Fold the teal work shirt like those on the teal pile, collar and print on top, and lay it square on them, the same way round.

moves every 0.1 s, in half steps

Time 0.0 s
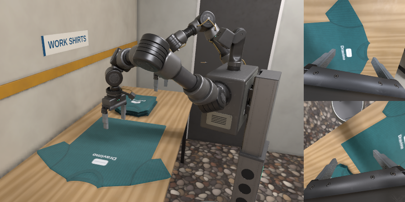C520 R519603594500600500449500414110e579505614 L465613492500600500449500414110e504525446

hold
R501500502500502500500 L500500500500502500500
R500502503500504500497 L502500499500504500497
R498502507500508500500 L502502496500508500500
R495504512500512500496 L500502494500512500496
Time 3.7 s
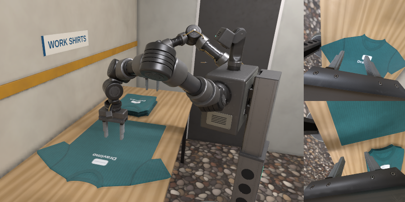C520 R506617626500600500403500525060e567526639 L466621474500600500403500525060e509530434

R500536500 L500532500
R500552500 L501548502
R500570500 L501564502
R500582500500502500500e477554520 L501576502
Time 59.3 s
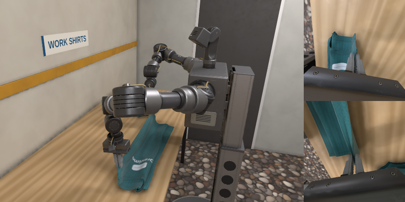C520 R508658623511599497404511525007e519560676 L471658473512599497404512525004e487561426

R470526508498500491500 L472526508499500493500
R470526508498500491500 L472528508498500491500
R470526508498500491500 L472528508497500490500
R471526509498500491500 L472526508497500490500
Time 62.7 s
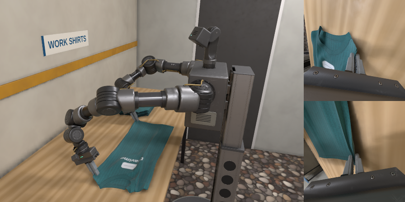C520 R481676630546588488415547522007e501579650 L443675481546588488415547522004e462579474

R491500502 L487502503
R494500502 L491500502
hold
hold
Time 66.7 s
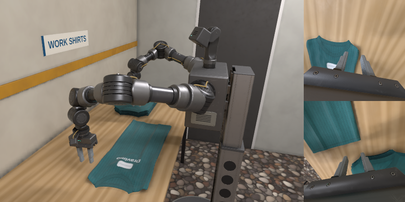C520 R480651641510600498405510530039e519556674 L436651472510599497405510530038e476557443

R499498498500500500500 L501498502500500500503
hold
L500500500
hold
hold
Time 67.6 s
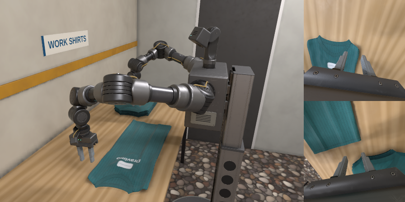C520 R480650639510599498406510532042e519556674 L436650473510599497406510531041e476557443

R510494481501512502500 L505490522500512500500
R513492473500516500500 L510486531501516502500
R518490466500520500503 L513482539503522500504
R522488458501526502500 L515480548503526500500
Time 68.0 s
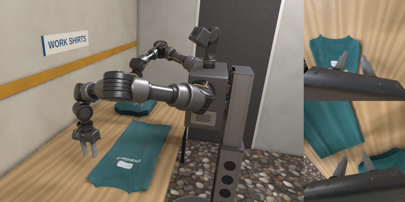C520 R483649633509600497410509543045e519555673 L438647480509600497411510544045e476555445

R523486454501530502503 L517476554503530500506e495474525
R527484448501532502500e493488485 L519472560501532502500
R528484444503534500500 L522472563501534502503
R530484443503536500500 L522472566503534500500
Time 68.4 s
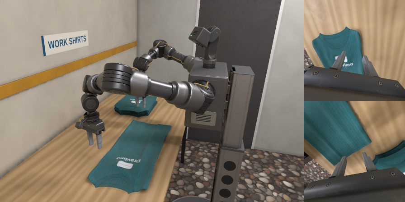C520 R489646623507600497423508563048e517553671 L442642492507600496423508563050e474549451

R529484441501536502505 L522472566503536500500
R529484441501536502500 L519472565503536500500
R530484443501536502500 L521472564504536502505
R530484443501536502500 L520470567504534502500
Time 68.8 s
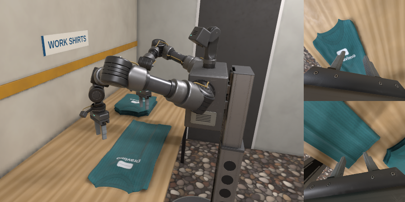C520 R495642611505600497441506581053e514552666 L447636505506600496441506581055e473545458

R529482441501536502505 L522470566503536500500e499468545
R529482441501536502500 L521472564503536500500
R530484443503536500500 L522472566501536502505
R530484443503536500500 L520470567503534503500
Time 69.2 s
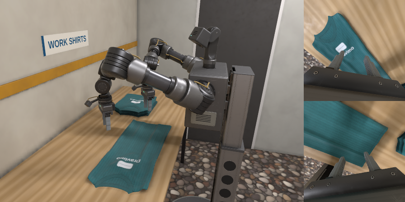C520 R500639599503600498463503593058e510549658 L451630519504600496463505593060e473539467

R529484441501536502505e483478449 L522470566504534502500
R529484441501536502500e484476448 L522472566503536500500
R530484443501536502500 L522472566503536500505
R528484444501536502500 L519472565503536500500
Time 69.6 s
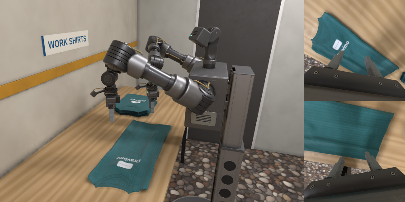C520 R506636587501600498487502599063e507545647 L455624532502600498488503599065e473534477

R528484444501534502504 L519472565503534500500
R527484445502534499500 L519472562504534502500
R527484448502532499500 L520474557504532502504
R525486455501528502500 L517478551501528502500
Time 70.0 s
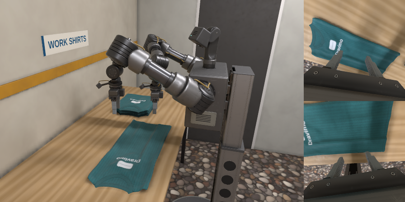C520 R512632576501600499511501599067e505541635 L459619544501600499511501599069e475531486

R520490462501524502503 L515480545501522502500
R517492470500518500500 L511484535501518502500e512484529
R512494477500514500500 L508488528501514502500e510486521
R508494482500510500500 L506492519500510500500e506492516
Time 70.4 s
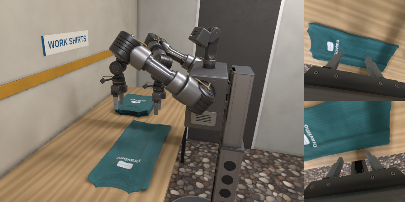C520 R515631570500600500523500597070e504539627 L461616551500600500523500597069e477528493

R505496490500506500500 L503494510502506499500e502496509
R502498496 L501498504
hold
hold
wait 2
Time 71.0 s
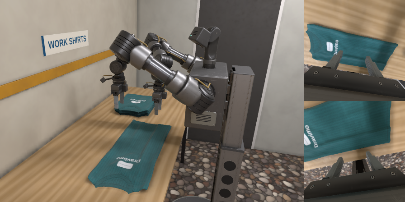C520 R515631569500600500525500597070e504539626 L462616552501600500525500597069e477527494

R499506496 L500506500
R499512490500502500500 L501514502
R497524481 L501530502
R492534472 L501542502
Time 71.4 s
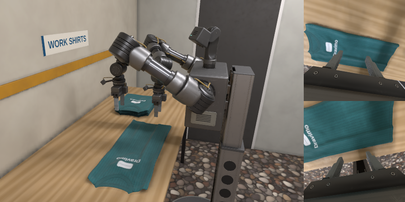C520 R515634567500600500526500597070e503541623 L462620553501600500525500597069e476529495

R491544465 L501558502
R490550461 L501568502
R492552460 L503576500
R492552460e488536452 L503578500
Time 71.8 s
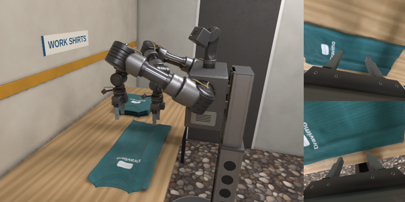C520 R513644559500600500526500597070e499549614 L462634553501600500525500597069e471537496

R492550460 L503578503
R490550458 L503578503
R490552458 L503578503e484548519
R492554460 L503580503
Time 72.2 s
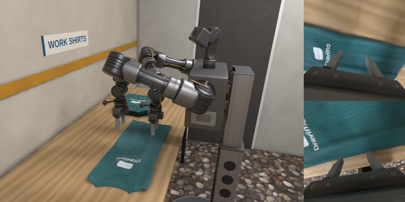C520 R511655550500600500526500597070e497557604 L463650553501600500525500597069e467548500

R493552461 L503578503500500503500
R493554467 L503576503
R494558474 L503576503
R496560480 L501574502
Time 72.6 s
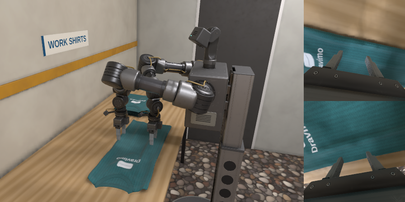C520 R509667544500600500526500597070e497567597 L463666554500600500525500597069e464560503

R497556487e498554483 L501564502
R499550493e498560494 L503552500
R499536496e499546498 L501534502
R499524498e499526498 L501520502
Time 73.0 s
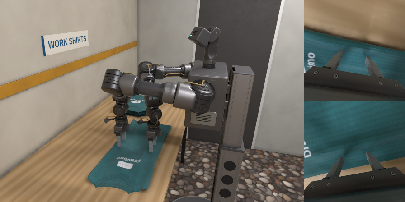C520 R509676542500600500526500597070e496578595 L463676554500600500525500597069e463568505

Re499508498 L501508502
hold
R502500499
hold
hold
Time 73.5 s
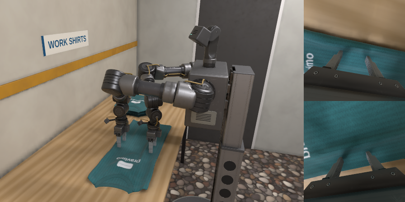C520 R509677542500600500526500597070e496579594 L463676554500600500525500597069e463569506

R501500502 L500500500
R501502502 L500504500
R500504500 L500506500
R500506500 L500508500
R500506500 L500506500
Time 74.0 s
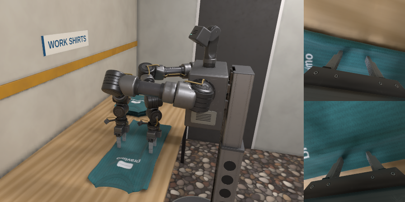C520 R509677542500600500525500597070e496579594 L463677554500600500525500597069e463570506

R500506500 L500506500
R500504500 L500506500
R500504500 L502508499
R500506500 L502508499
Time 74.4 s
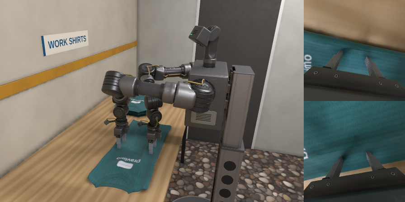C520 R509678542500600500525500597070e496580594 L463679554500600500525500597069e463571506

R500506500 L500506500
R500506500 L500506500
R500506500 L501506502
R500506500 L500506500
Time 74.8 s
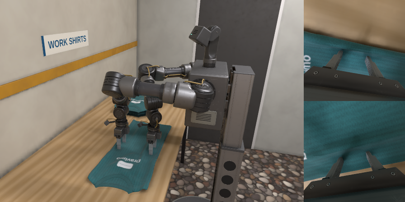C520 R509679542500600500526500597070e496581594 L463679554500600500525500597069e463571506

hold
L500506500
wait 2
R500504500500500500493 L500506500500500500494
R500506500
hold
R500504500500500500504
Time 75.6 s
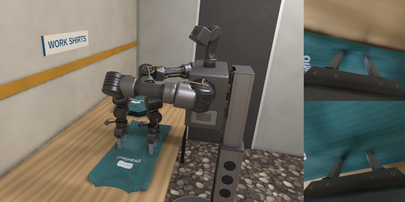C520 R509680542500600500525500597070e496581594 L463680554499600500525500597064e463571506

hold
hold
hold
R500506500
R500506500500500500493 L500506500499500498493
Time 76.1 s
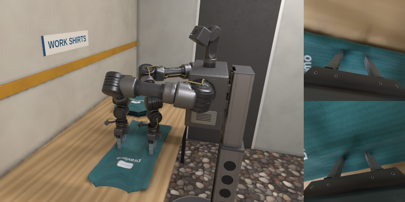C520 R509680542500600500526500597064e496581594 L463680554499600500525500597064e463571506

hold
hold
R500504500500500500504
hold
hold
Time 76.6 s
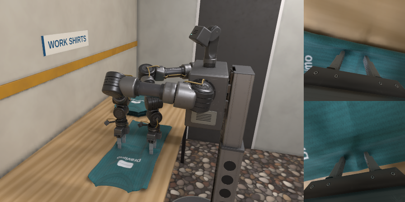C520 R509680542499600500526500597058e496581594 L463680554500600500525500597057e463572506

R500506500502500499493 L500506500500500500494
hold
hold
hold
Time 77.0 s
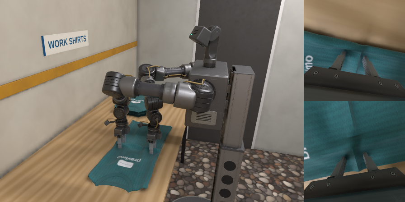C520 R509680542500600500526500597052e496581593 L463680554500600500525500597052e463572506

R500506503500500500493 L499506498500500500493
hold
hold
R500504500
R500506500500500500494 L500508500500500500494
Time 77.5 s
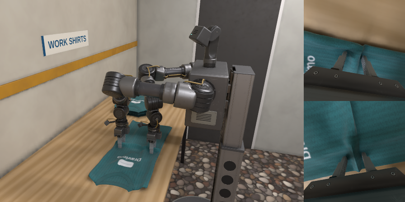C520 R509679542500600500526500597045e496581594 L463680554500600500525500597045e463572506

hold
L500506500
hold
R498504501500500500494 L500506500499500498493
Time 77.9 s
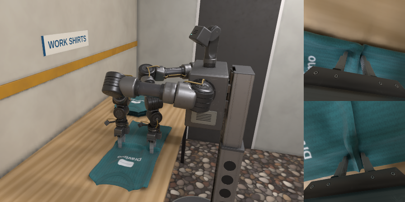C520 R509680542499600500526500597034e496581594 L463680554499600500525500597034e463572506

hold
R498506501
hold
R500506500502500499493 L500506500500500500494
hold
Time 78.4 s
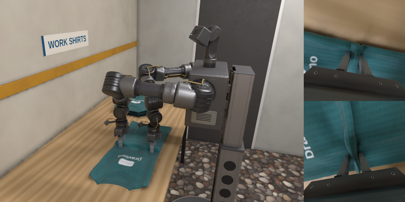C520 R509680542499600500526500597028e496581594 L463680554500600500525500597029e463572506

hold
hold
R498506501500500500493 L499506498502500499492
hold
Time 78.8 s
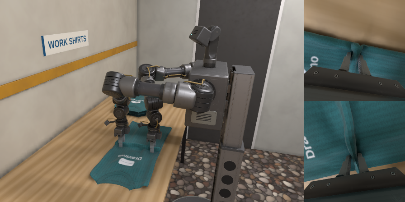C520 R509680542500600500526500597021e496581593 L463680554500600500525500597022e463572506

hold
R501504502 L500508500
R501506502500500500494 L500508500500500500493
hold
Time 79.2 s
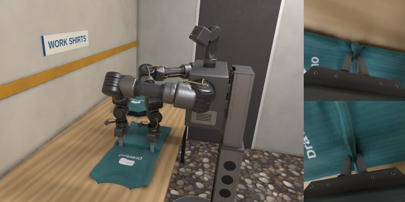C520 R509680542499600500526500597016e496581594 L463680554500600500525500597016e463572506

L499506498
hold
R498504501499500498492 L499506498499500498492
R498506501499500498492 L499506498499500498492
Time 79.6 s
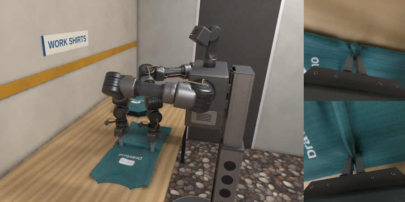C520 R509679542500600500526500597010e496581594 L463680554500600500526500597009e463572506

R499506498500500500495
R499506498500500500495
R499506498500500500495 L500508497
hold
L499506498
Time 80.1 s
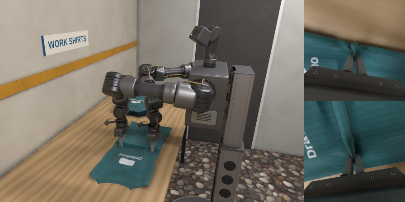C520 R509680542500600500526500597008e496581594 L463680554500600500526500597009e463572506

hold
hold
hold
hold
R499504498
hold
R500506500
hold
hold
hold
L500508497
hold
hold
L499506498
hold
hold
hold
hold
hold
hold
hold
hold
L500508497
hold
L499506498
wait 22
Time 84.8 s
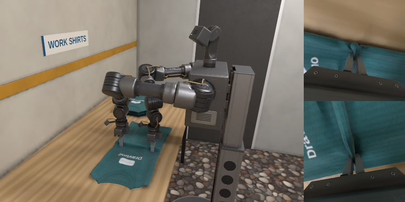C520 R509680542500600500526500597008e496581594 L463680554500600500526500597009e463572506

R499502498502498499500 L500504497498498501500
R499498498 L500502497
R499492498 L499494498
R500486500 L499486498
